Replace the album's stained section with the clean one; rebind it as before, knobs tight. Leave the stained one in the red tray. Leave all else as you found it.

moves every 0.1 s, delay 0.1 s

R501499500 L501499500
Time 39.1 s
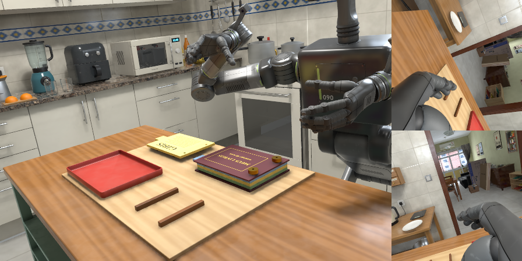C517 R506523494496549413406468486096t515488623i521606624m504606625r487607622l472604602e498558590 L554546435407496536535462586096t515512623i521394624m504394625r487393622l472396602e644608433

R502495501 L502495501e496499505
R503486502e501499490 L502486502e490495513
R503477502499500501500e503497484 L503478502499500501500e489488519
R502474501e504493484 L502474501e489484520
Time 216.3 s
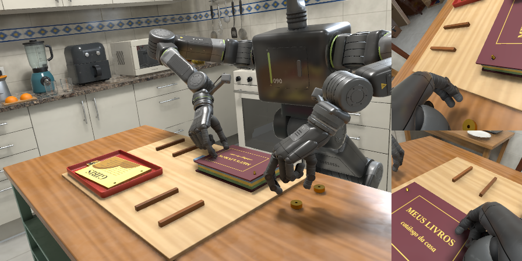C517 R504587480540588475446500416033t515513624i515580625m506544574r490540566l479539560e463512576 L540589415500600501600500503044t515483624i524424625m506424625r490460566l479461559e639524425

Lt500497500i500503500
L500500501t500499500i500501500m500501500
Lt500497500i500502500m500502500r500499498l500500498
Lt500501500i500501500m500500501r500499500l501500500
Lt500496500i500503500m500502500r500500499l500500499
L499502500t500499500i500501500m500501500r500500501l500500501
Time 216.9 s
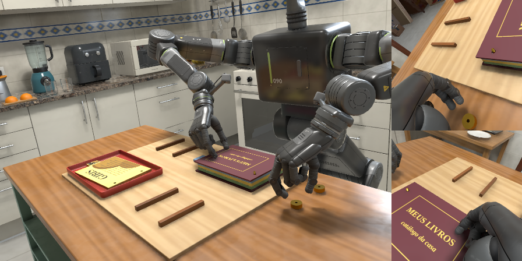C517 R504587480540588475446500416033t515514624i515580625m506544574r490540566l479539560e463513576 L540589415500600500600500504039t515480624i524427625m506426626r490459565l479461559e640524425

L498510499i500499500
Ri500498500 L498516499t500501500i500499500r500500501
L499516500m500499500
L500512501
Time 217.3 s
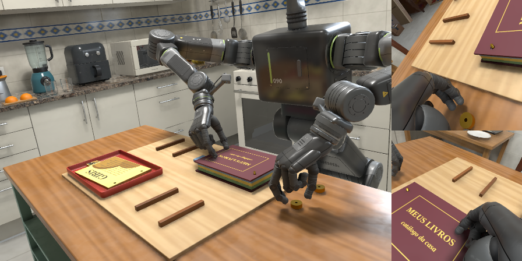C517 R504587480540588475446500416033t515514624i515580625m506544574r490540566l479539560e463513576 L540594414500600500600500504037t515479624i524427625m506427625r490460566l479461559e638526424

L500505501
hold
Rt496503500
hold
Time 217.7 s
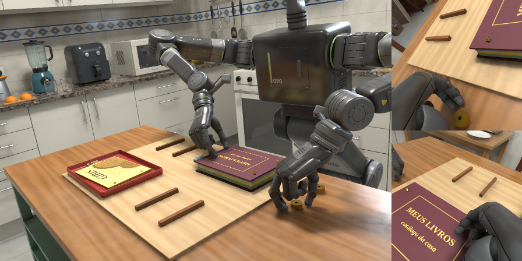C517 R504587480540588475446500416033t515514624i515580626m506544574r490540566l479539560e463513576 L540597414500600500600500504038t515479624i524427625m506426625r490460566l479461559e638526424

Lt500495500i500505500m500505500
Lt500490500i500511500m500511500
Lt500488500i500512500m500512500
Lt500497499i500501499m500501499
Lt501493498i499503499m500502498r500500498l500500499
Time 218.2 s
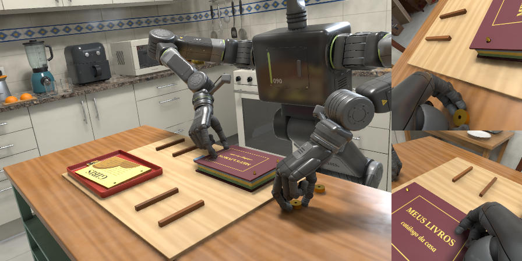C517 R504587480540588475446500416033t515514624i515580626m506544574r490540566l479539560e463512576 L540597414500600500600500504020t515471625i524436626m506436625r490460566l479461559e638526424

Lt501488496i499505498m500504497r500500497l501500497
Lt501487496i499507498m500506498
Lt501489497i499507498r500500497l501499497
Lr500500497
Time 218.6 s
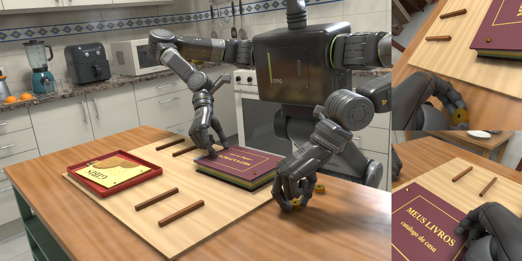C517 R504587480540588475446500416033t515514624i515580626m506544574r490540566l479539560e463512576 L540597414500600500600500504017t515468623i524436625m506437624r490460563l479461556e638526424

Ll500500498
Ri501499499 Lr500500497l500500498
hold
Rt496503499 L500497501r500499497l500499498
Ri499501500 L500494501
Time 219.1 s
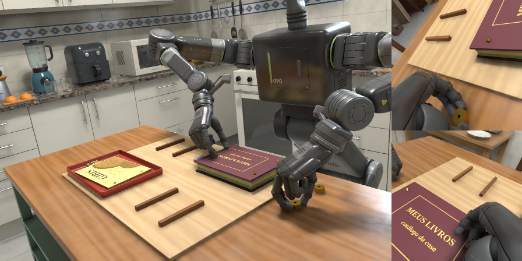C517 R504587480540588475446501416032t515514624i516579625m506544574r490540566l479539560e463512576 L540597414500600500600500504017t515469623i524436625m506437624r490460559l479460553e638526424

Ri499501501 L500491501
L500489501500494500500r499499498l500499498
L500486501500483500500e504492502
Ri500502500 L499485502500474499500e501492501
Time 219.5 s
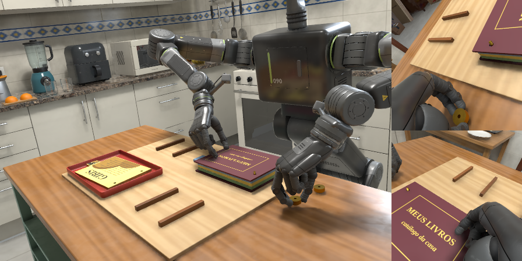C517 R504587480540588475446500416032t515514624i515579625m506544574r490540566l479539560e463512576 L540593414500600500599500510017t515469623i524436625m506437624r490459557l478459551e639525425

L497484504500467499500r500498499e499501500
Rt497502500 L496484505500463500500e493503498
L494481507500459500500e483495495
L491481511500456500500e467489493
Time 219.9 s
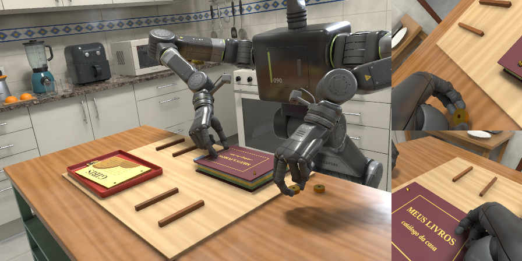C517 R504587480540588475446500416032t515515624i515580625m506544574r490540566l479539560e463512576 L539586416500600500583500556017t515469623i524436625m506437624r490457556l478458551e636524424

Rt497501501 L488486517500452500500e450487493
L483489524499449500500e431485496
L480495530500448499500e418488502
Ri500499500 L479499533500447499500e416493509
